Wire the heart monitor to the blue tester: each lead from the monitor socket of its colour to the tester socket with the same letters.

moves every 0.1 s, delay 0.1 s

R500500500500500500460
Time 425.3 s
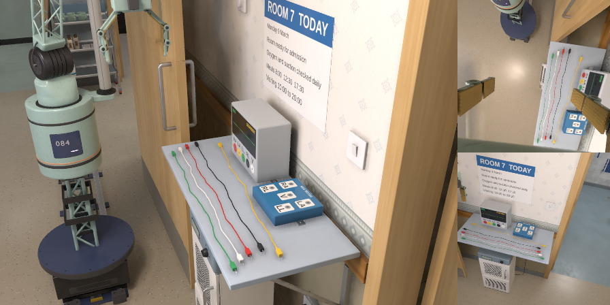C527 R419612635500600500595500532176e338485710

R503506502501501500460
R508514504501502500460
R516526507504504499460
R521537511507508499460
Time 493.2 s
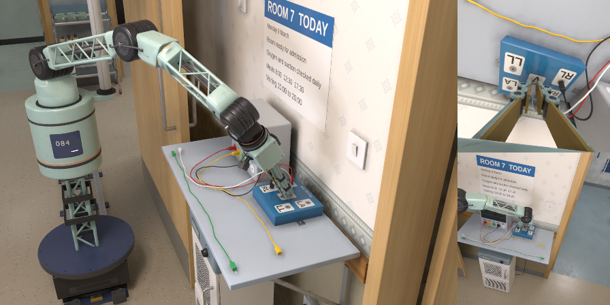C527 R540705575543587525452499588016e422596631

R500500500
hold
hold
hold
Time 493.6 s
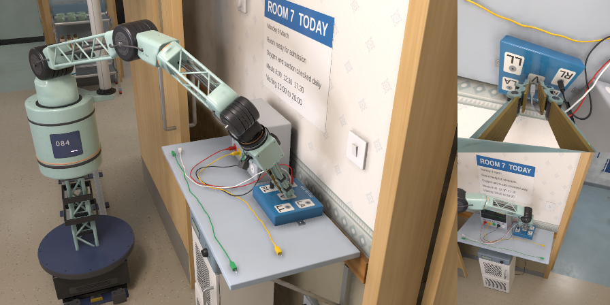C527 R540704575544587525452499588021e421596631

R493492495499500500500
R485484490497499501500
R481481481489494504500
R483486474480489507500
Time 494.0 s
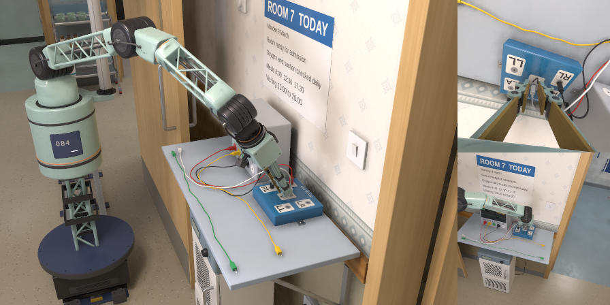C527 R536700571543588522450502587021e419589631

R487493472474487509500
R489494471471487510500
R492497472471486511500
R493498473470486511500
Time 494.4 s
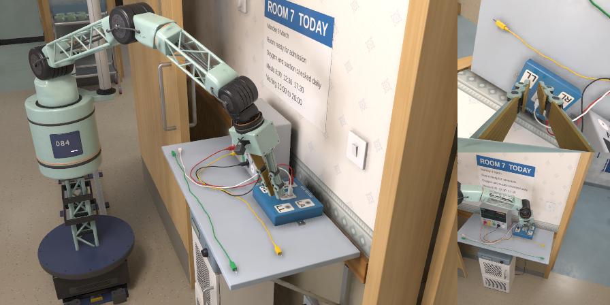C527 R530697559531595495433525570021e421580638

R494500473470486511500
R496500475472486511500
R497502475474487511500
R498503477476487511500
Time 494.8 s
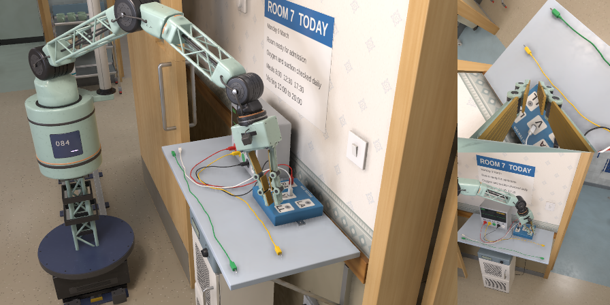C527 R528697547522591464416536540021e424575646

R499503479478487511500
R499505479479487511500
R500507479480487512500
R502508479480487513500
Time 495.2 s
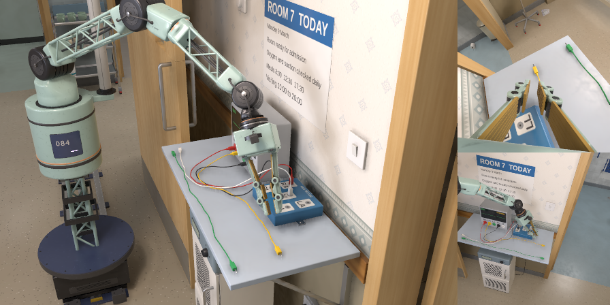C527 R527699537519579442405530510021e427577648

R503511478480486513500
R503513476481486513500
R502514476481486513500
R504516480485489510500
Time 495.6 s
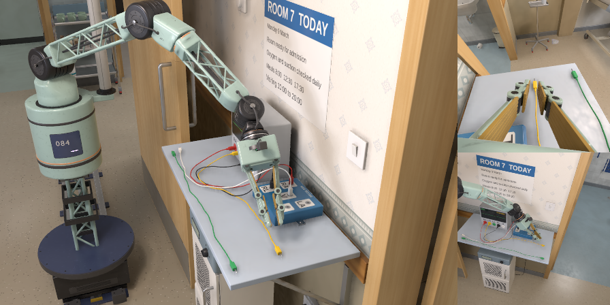C527 R527703527519565427402510484021e431586647

R503516486490493505500
R502510491494497502500
hold
hold
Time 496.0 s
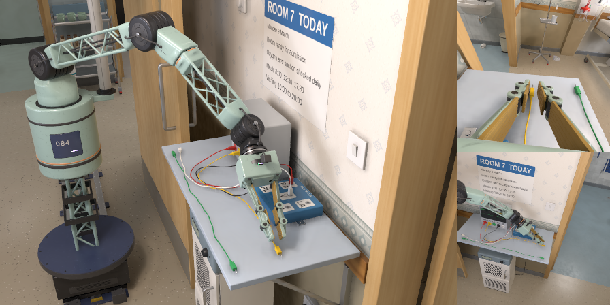C527 R528709522521558421403500474021e433592646

hold
hold
hold
hold
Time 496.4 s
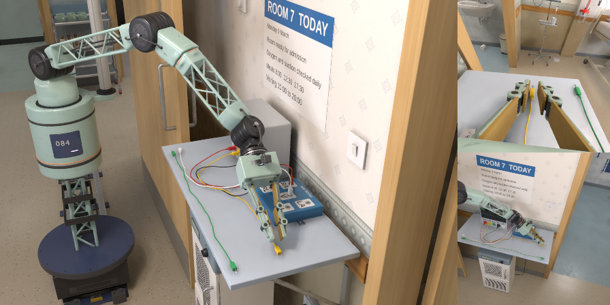C527 R528709522521557421403500474021e433592646

R501510498
R501518497
R501518498
R500510500
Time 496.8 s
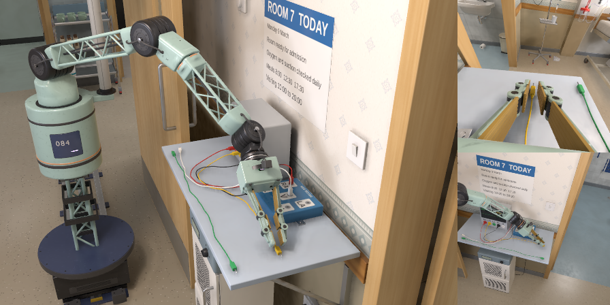C527 R529714521521557421403500475021e434597645

hold
hold
R500500500
hold
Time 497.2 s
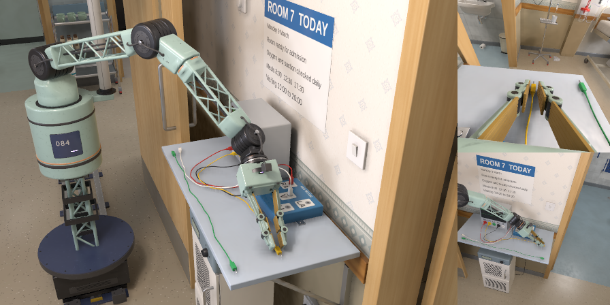C527 R529715521521557421403500474021e434598645

R500500500500500500479
hold
R500500500
hold
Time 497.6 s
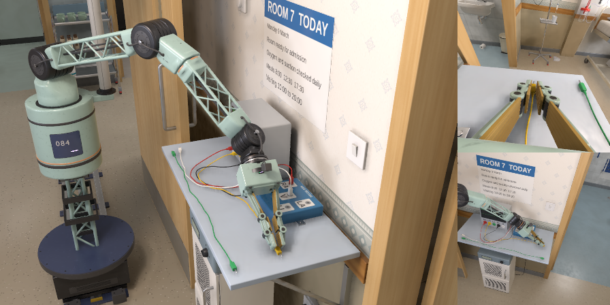C527 R529715521521557421403500474012e434598645

hold
hold
R500499501501500500500
R502493504503502498500
R503485508505504495500
